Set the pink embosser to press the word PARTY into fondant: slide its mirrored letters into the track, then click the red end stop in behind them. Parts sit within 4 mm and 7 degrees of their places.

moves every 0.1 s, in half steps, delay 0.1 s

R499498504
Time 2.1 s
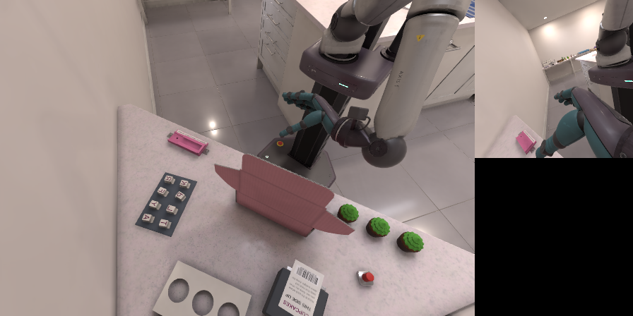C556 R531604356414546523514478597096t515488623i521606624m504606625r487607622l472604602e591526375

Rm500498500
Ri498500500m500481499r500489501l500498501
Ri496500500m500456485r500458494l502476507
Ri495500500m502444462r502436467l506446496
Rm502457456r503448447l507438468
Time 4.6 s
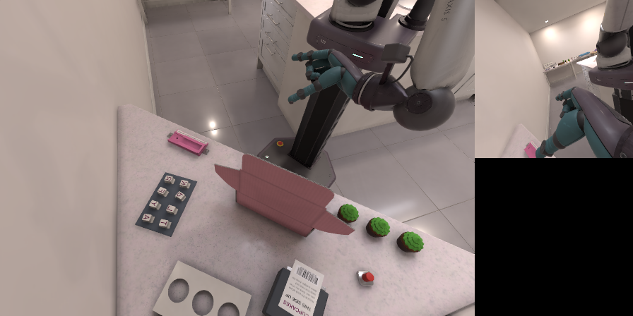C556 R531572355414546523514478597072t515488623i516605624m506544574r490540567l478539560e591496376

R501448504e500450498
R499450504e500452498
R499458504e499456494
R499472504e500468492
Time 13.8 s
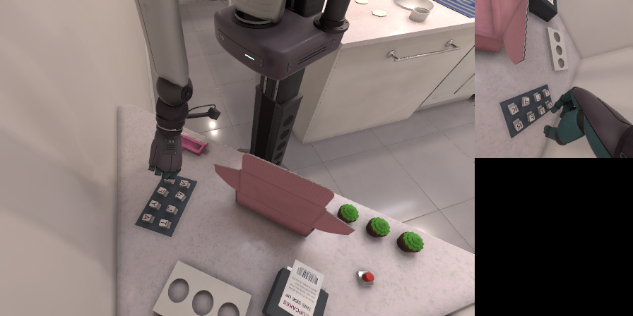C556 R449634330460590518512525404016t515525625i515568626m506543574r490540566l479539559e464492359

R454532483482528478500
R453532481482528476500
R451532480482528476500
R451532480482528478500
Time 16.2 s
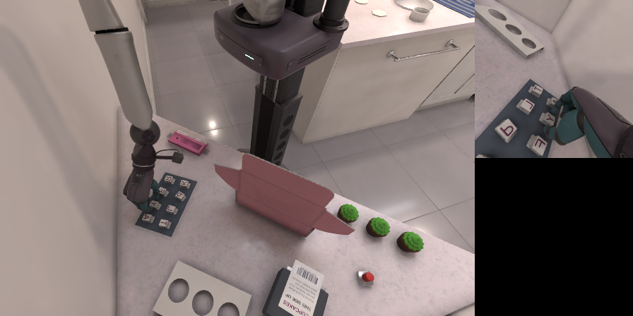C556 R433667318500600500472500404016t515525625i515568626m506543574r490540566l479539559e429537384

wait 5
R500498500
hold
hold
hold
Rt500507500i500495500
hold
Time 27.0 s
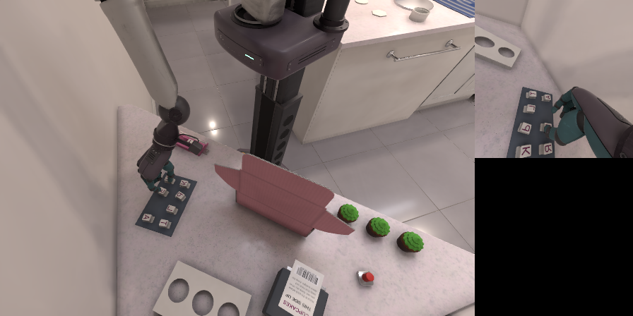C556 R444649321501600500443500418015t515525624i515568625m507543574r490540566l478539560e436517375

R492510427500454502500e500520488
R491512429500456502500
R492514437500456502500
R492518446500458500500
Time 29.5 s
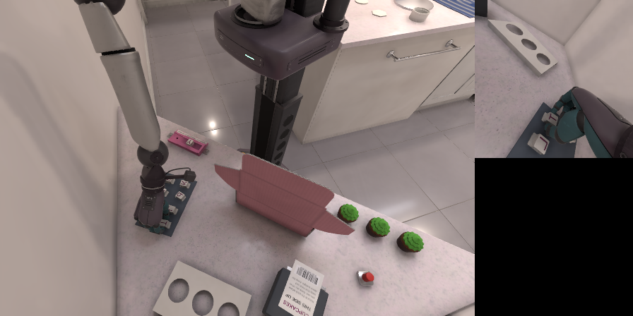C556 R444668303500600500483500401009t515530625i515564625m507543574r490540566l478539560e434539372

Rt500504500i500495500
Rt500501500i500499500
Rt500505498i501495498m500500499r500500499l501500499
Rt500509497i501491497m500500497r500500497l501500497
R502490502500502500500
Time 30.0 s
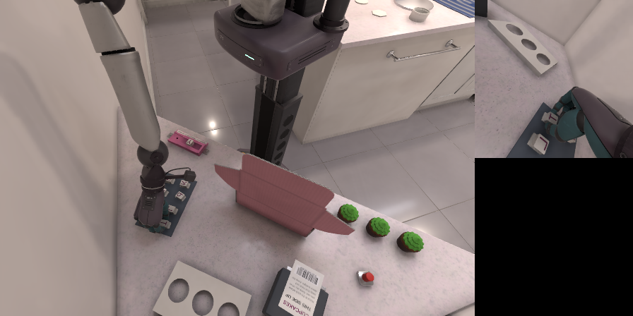C556 R444668303500600500483500401007t515531624i516562625m507543574r490540565l479539559e434539372

R502474502500504500500m500500497r500500497
R498460512500514500500m500500497r500500497l501500498
R491452527500528500500m500500497l501501498
R485452544500540500500t501508498m500500497r500500497l500500498
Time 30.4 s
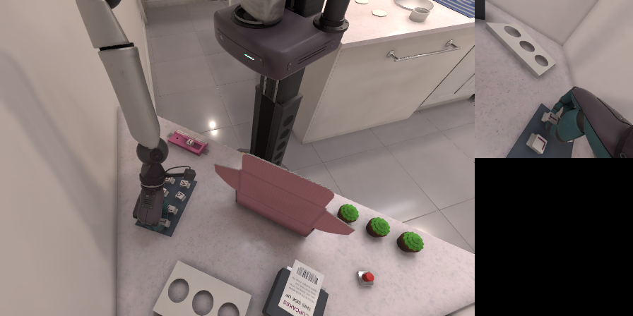C556 R444664304500600500478500402006t515532624i515562625m507544570r490540562l479539556e435533371

R482458560498544498500m500500497r500500497l500500498e499452518
R480464570498546498500e495456526
R477468577500546498500m500500497r500501497l500501498e492464533
R478472581500546500500
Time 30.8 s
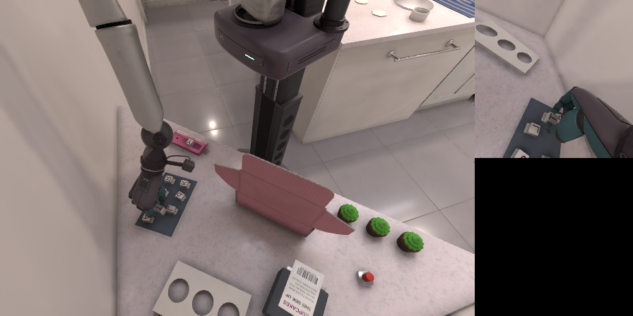C556 R440656316501600499449500414006t515532624i515562625m507544566r490540558l479540553e434524375

R480476584502546500500
R479480586500546498500m500501498r500501499l500501499
R479484588500546498500
R481488588500546498500
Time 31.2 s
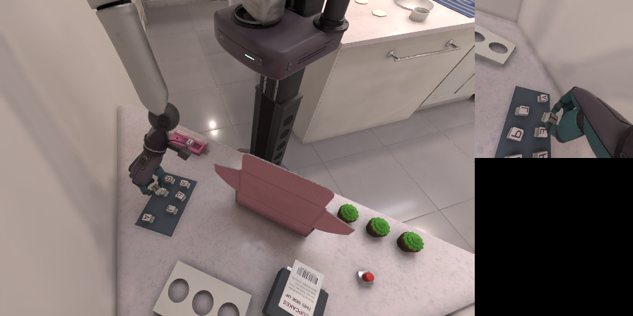C556 R437652329502600499430500429007t515532624i515562625m507544564r490541557l478541552e433520382

R483492588502546500500r499501499l500501499
R483494588502546500500
R482496590502546500500e486500542
R484500591502546500500
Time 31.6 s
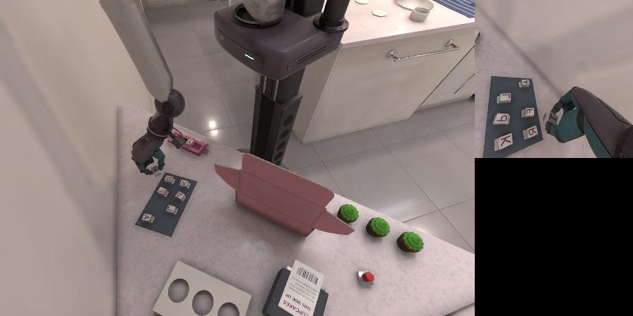C556 R433651344502600499412501452007t515532624i515562625m507545563r490542556l478542551e431519388

R486502591502546500500
R489506589502546500500
R491508590502548500500
R491512588502548500500
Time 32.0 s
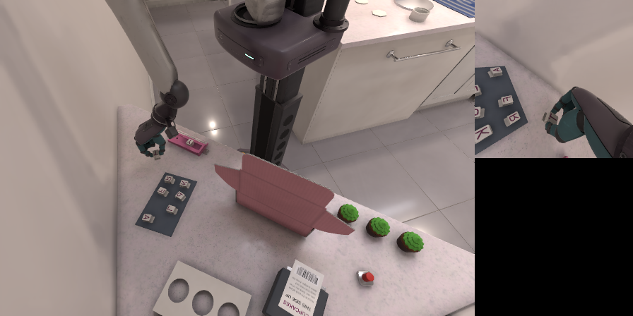C556 R431652362501600499402501483007t515532624i515562625m507545563r490542556l478542551e428521396

R495514587502546500500e488524540
R498518585502546500500e488530542
R502520584502546500500
R505524578502546502500
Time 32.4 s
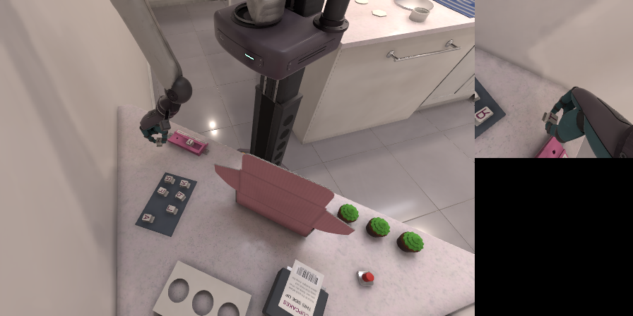C556 R430655377501600499401501512007t515532624i515562625m507545563r490542556l478542551e426525403

R510530573502546502500
R512532563502544502500
R512534551500542502500
R512528535500534500500
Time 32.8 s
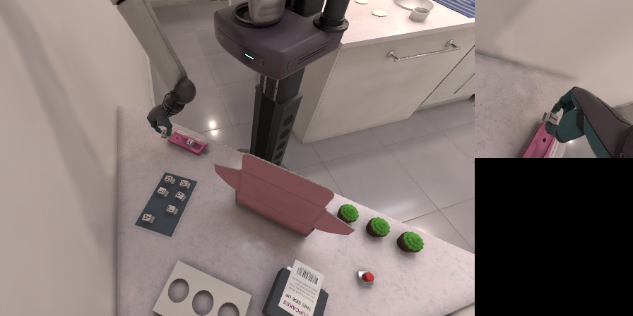C556 R431660389500600500408500538007t515532624i515562625m507545563r490542556l478542551e424533408

hold
hold
hold
hold
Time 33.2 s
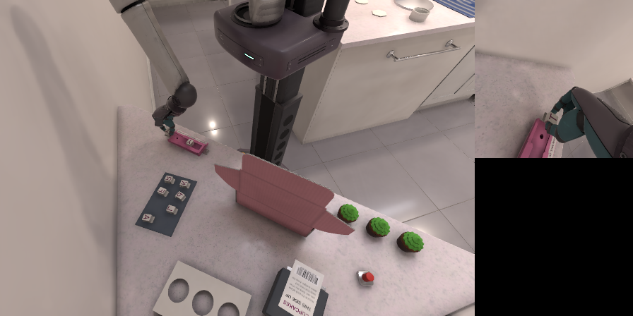C556 R432663391500600500411500546007t515532624i515562625m507545563r490542556l478542551e424535409

R504506501
R504512503500502500500
R504516503e499522504
R504514503
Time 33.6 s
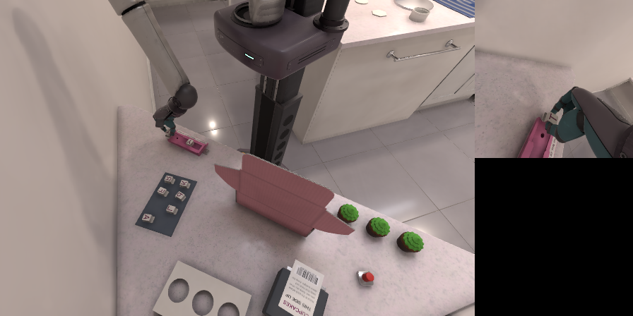C556 R432665391500600500412500547007t515532624i515562625m507545563r490542556l478542551e424537409

R506512503
R510508502
R515504497
R522502490
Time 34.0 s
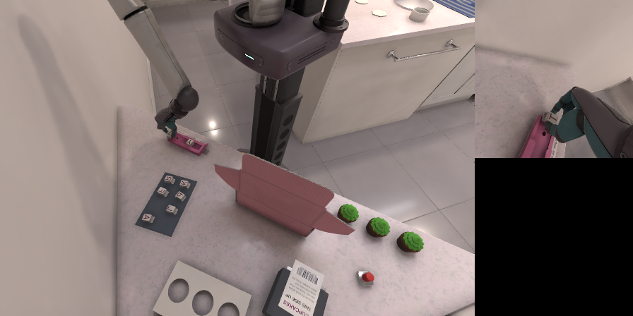C556 R434666391500600500412500547007t515532624i515562625m507545563r490542556l478542551e424540409

R534500482
R543500476
R550500473
R552500473
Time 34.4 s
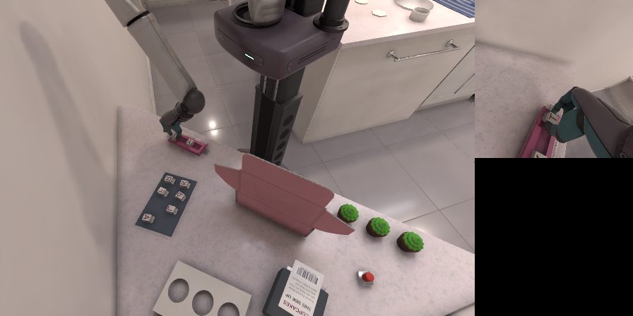C556 R440666387500600500412500547007t515532624i515562625m507545563r490542556l478542551e424543405

R554500474e503530472
R552500475e505532474
R540500481
R527500489
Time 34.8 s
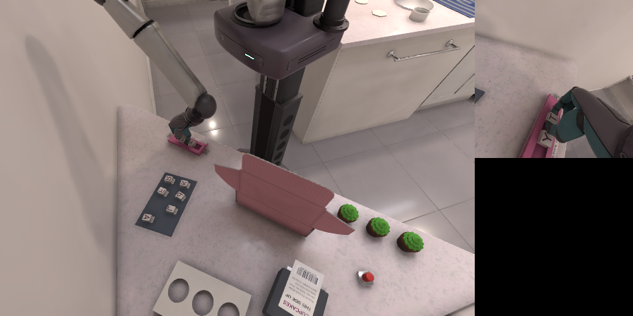C556 R449666383500600500412500547007t515532624i515562625m507545563r490542556l478542551e425549400

R513500494
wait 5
Rt502509498r500501500
hold
hold
R502502500t501504499i501496499
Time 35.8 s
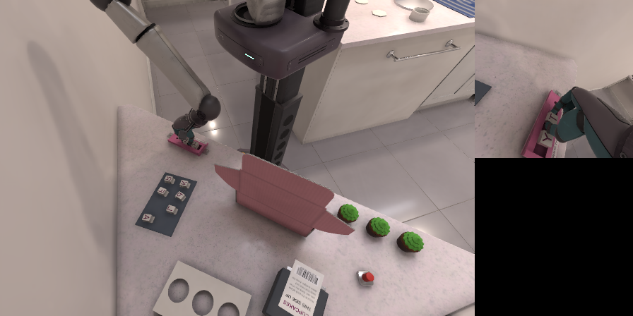C556 R450666382500600500412500547008t515531624i515563625m507545563r490542556l478542551e425549399

Rt499500500i500499500r500499500
Rt500498500i500502500
Rt500496500i500504500
Rt500495500i500504500
Rm500500501
Ri500502500m500499505r500498503l500499501
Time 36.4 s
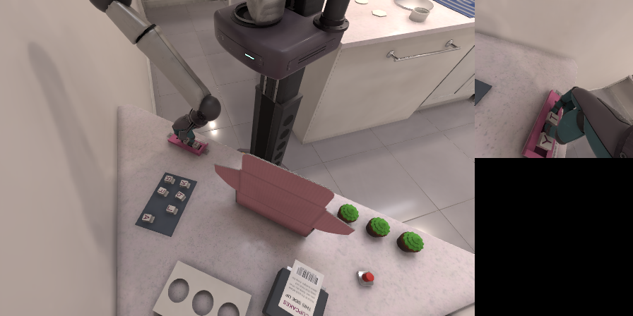C556 R451667382500600500412500547014t515527624i515567625m507545563r490542556l478542551e425550399

Rm500498507r500499506l500499504
Rm500499507r500499505l500498504
Rm499500506l501498506
R500490502500498500500m499501504r500500502
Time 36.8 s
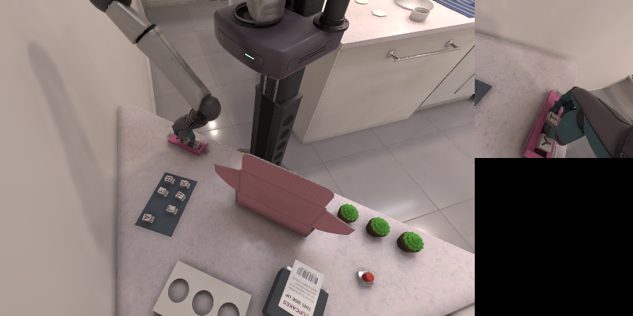C556 R451667382500600500412500547015t515526624i515568625m507543571r490540561l478540555e425550399

R500476502500494500500r500500502l501499504
R500466498500484500500r500500502
R500464492502472500500m500500501r500500502
R495466483502462500500r500500502
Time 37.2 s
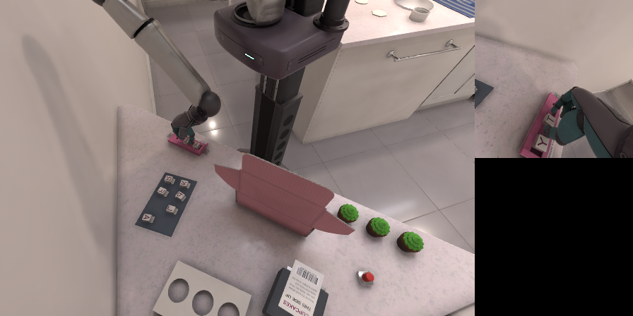C556 R450661381500600501407500536015t515526624i515568625m506543574r490540564l479539559e425545398

R493470474502458500500r500500502e504456478
R492472470500456500500e506456481
R492476468500456500500e505458483
R490476466500456500500
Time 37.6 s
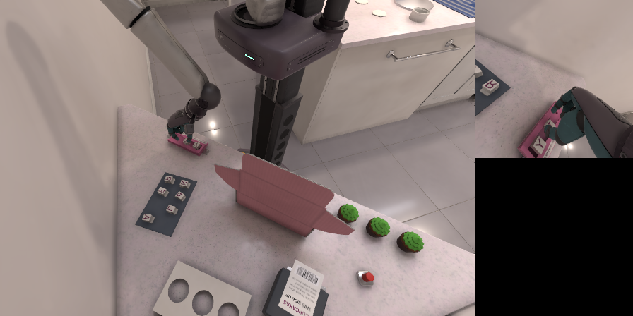C556 R449657376500600501401500513015t515526624i515568625m506543574r490540566l479539559e426537394

R489480463500456500500
R489482463500456500500
R489482463500454500500
R489484463500454500500
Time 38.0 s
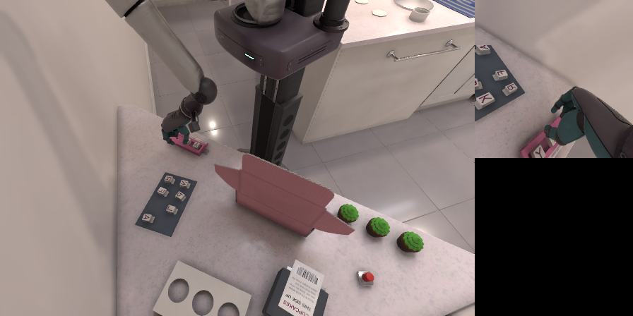C556 R446653369500600501402500482015t515526624i515568625m506543574r490540566l479539559e428529390

R489486463500456500500
R487488461500456500500e509466496
R487488461500456500500e508466500
R487490463500456498500
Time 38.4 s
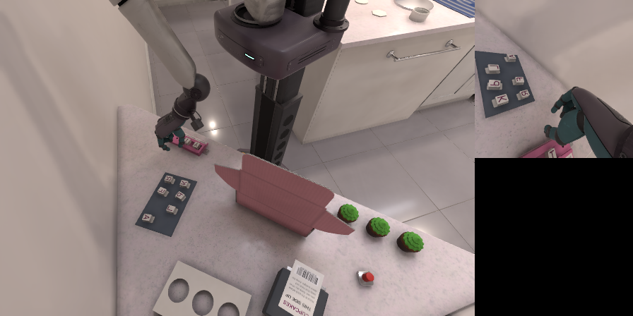C556 R444652362499600502409500459015t515526624i515568625m506543574r490540566l479539559e429522389

R489490463498456498500
R489492463498456500500
R489496463498456500500
R489498463498456500500
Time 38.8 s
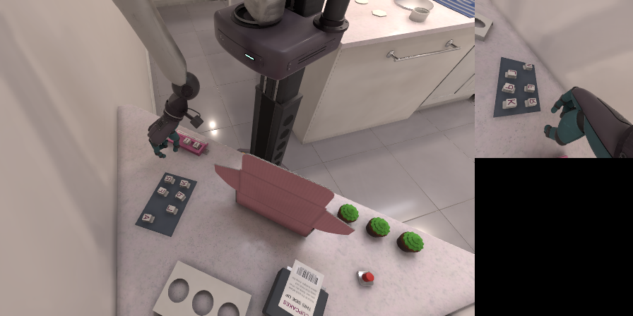C556 R442650355500600501426501433015t515526624i515568625m506543574r490540566l479539559e431517389

R489500463498456500500
R490502466500456500500
R488502465500456500500
R488504467498456500500
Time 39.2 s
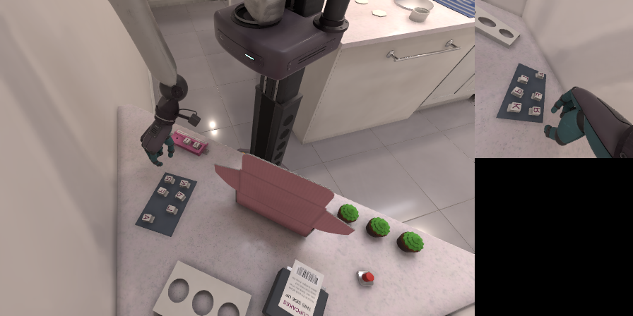C556 R440651349500600501444501417015t515526624i515568625m506543574r490540566l479539559e431516390

R490508469498456500500
R493512474498456500500
R494514476498458500500e481526543
R497512485498466500500
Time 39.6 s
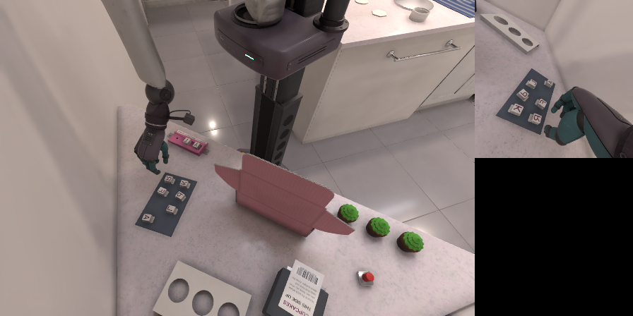C556 R438653343500600500468500405015t515526624i515568625m506543574r490540566l479539559e429518395

R497506493500480500500
R500502500500492500500
hold
hold
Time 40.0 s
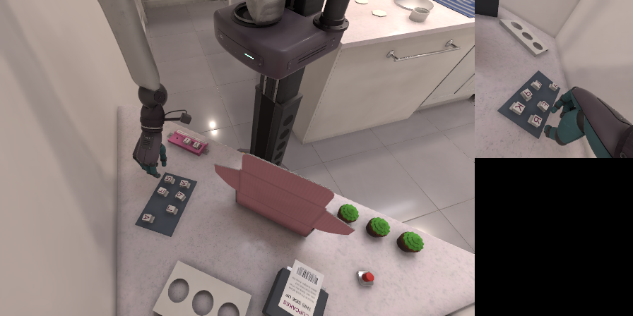C556 R438654342500600500477500403015t515526624i515568625m506543574r490540566l479539559e428520398

hold
R508520500
R515540497
R517556495
R515560497
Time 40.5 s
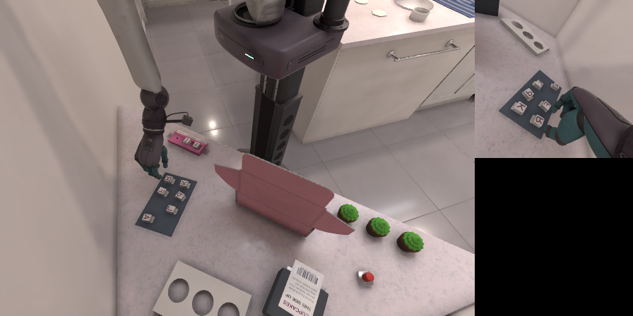C556 R439658342500600500476500403015t515526624i515568625m506543574r490540566l479539559e427525396

R510554500
R506542501
R502524500
hold
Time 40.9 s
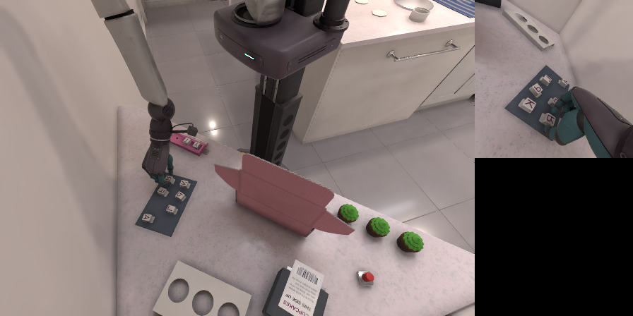C556 R440667342500600500476500403015t515526624i515568625m506543574r490540566l479539559e426533394

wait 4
R502498502
hold
hold
R502498500t500505500i500495500
hold
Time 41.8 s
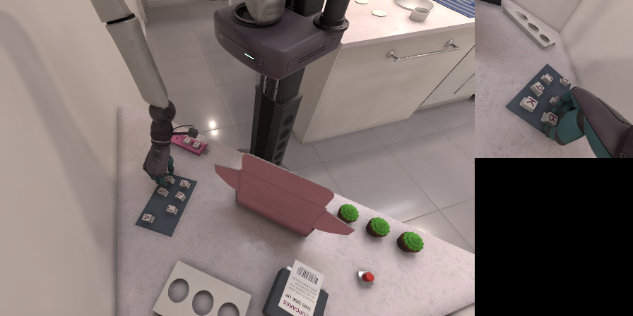C556 R440668342500600500476500403014t515526624i515568625m506543574r490540566l479539559e426534394

Rt500505500i500495500
Rt500505500i500495500
Rt500505500i500495500
Rt500502499i500497499
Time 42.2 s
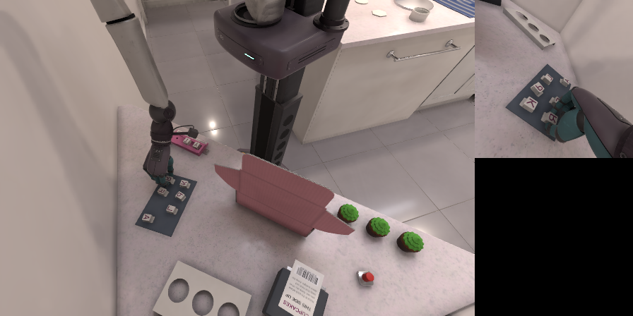C556 R440668341500600500476500403007t515531625i515563626m506543574r490540566l479539559e426534394

Rt501506498i501493498m500500498r500500499l500500499
Rt501508497i501491497m500500497r500500497l501500497
R502496502
R502482502500502500500t500510497i501491497m500500497r500500497
R502468502500508500500t501509498m500500497r500500497l501501497
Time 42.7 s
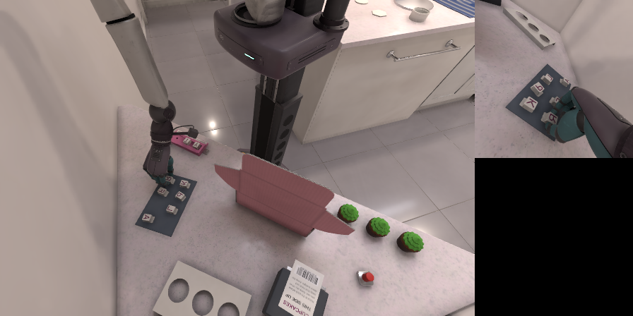C556 R440667342500600500476500403006t515531624i515562625m506544571r490540563l479539557e426533394

R498464508500520500500m500500497
R497466516500532500500m500500497r500500497
R495470526500542500500i501492498m500500497r500501497l500500498
R494474533500544502500
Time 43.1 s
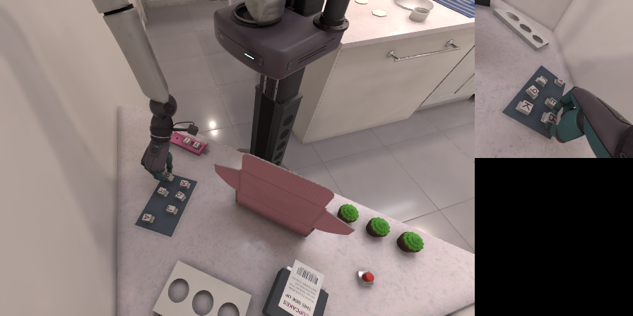C556 R440662343500600500463500407007t515531624i515562625m506544568r490540560l479540554e428526391

R492478539500544502500m500500497r500501498l500500498
R490480543500544500500
R489482545500546500500m500500497r500501498l500501499
R491486547500546500500
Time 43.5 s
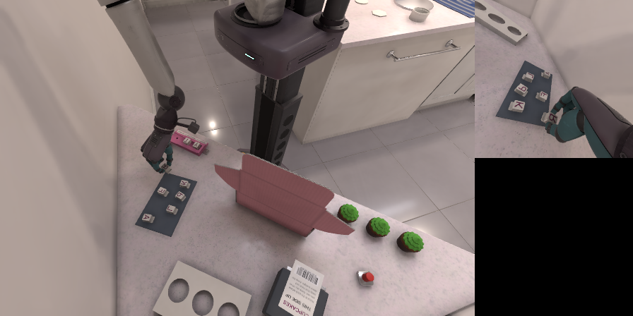C556 R438658350500600500439500421006t515532624i515562626m506544565r490541557l479540552e428523392

R491488547500546502500e498500512
R490488549502544502500m500501499r499501499l500501499e497500518
R490488549502544500500e496500520
R488490551500544500500e497500518
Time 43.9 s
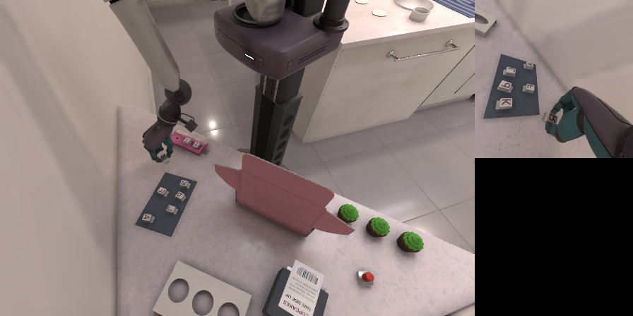C556 R436655359499600500417499444007t515532624i515562626m506545563r490542556l478541551e428523395

R490492551500544500500e497504516
R490494553500546500500e496506520
R490496553500546500500
R490498553500544500500
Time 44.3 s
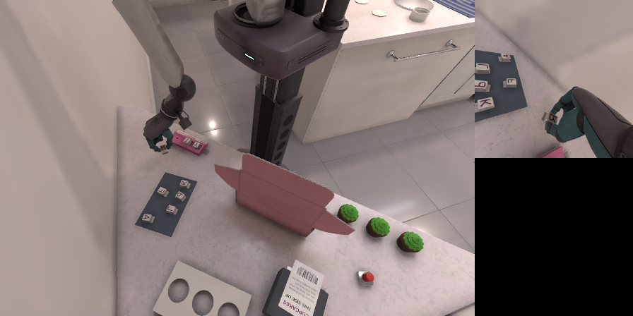C556 R434654367500600500406500465007t515532624i515562626m506545562r490543556l478542551e427524398

R492500553500544500500
R492502553500544500500
R494504552500544500500
R494506552500544500500
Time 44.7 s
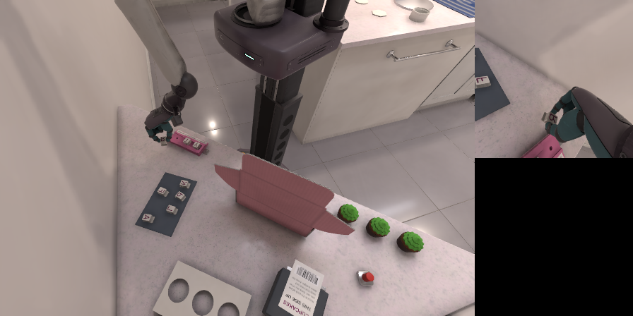C556 R432655378500600500400500496007t515532624i515562626m506545562r490543556l478542551e426525403

R496510550500546500500
R496514550500546500500e495526527
R499520547500546500500e493530527
R502524543502544500500e493536525
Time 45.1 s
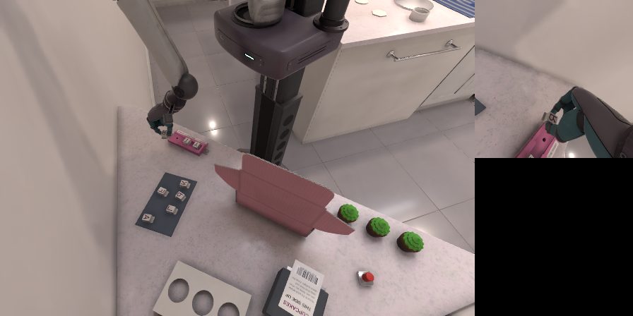C556 R432657385500600500402500520007t515532624i515562626m506545562r490543556l478542551e425529408

R504526533502542500500e495538517
R506528524500540500500e495538513
R504518513500526500500e497522506
Rt500509497i502491497r500501500
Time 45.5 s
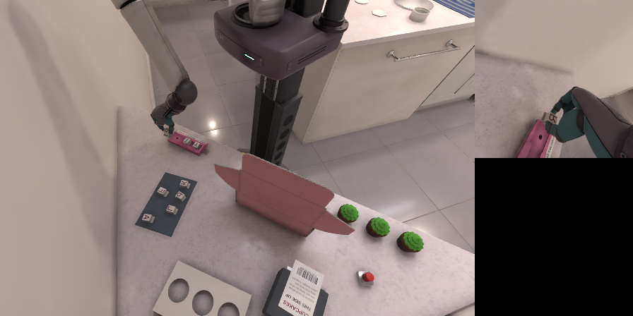C556 R432662391500600500410500545007t515532624i515562626m506545562r490543556l478542551e424535410

R502502502
hold
R502500500500500500500
R502500500
